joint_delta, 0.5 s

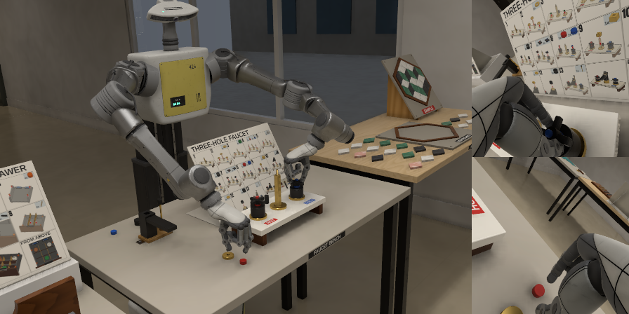R joints 77 55 -120 79 41 -6 70, 751 -311 50, 0 0 -100, 91 41 0, 19, tips 14 26 134, 16 76 135, 7 46 80, -11 43 71. L joints 68 27 -68 42 -67 88 71, 654 64 122, -1 0 -100, 66 75 -1, 7, tips 16 -34 134, 17 -65 135, 7 -48 68, -11 -46 60. Torso joints 807. Base. Camera 1692 -1121 717, -72 63 -30, 67 74 -6

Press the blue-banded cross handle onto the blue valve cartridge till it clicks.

R476448492424524529490481t501517496i502485496m500500496r500500497 L502501500502500501502503t500502499i500498500m500500500r500500500 B500500500
